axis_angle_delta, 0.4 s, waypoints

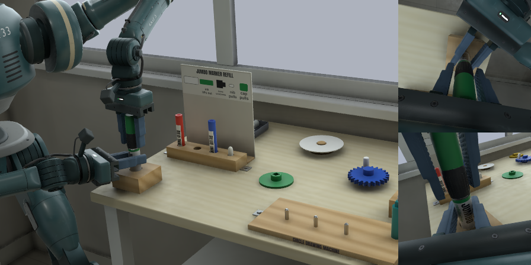R 346 252 828, 5 99 -9, 100 -5 1, 25. L 344 245 873, 0 -1 -100, -95 -30 1, 38. Base. Camera 1626 -399 1433, -78 51 -36, 56 82 -7

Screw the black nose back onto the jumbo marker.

right position: 0.0 0.0 0.0; gripper: 0.0
left position: 0.0 -0.1 0.0; rotation: 0.01 0.01 1.00 55.7
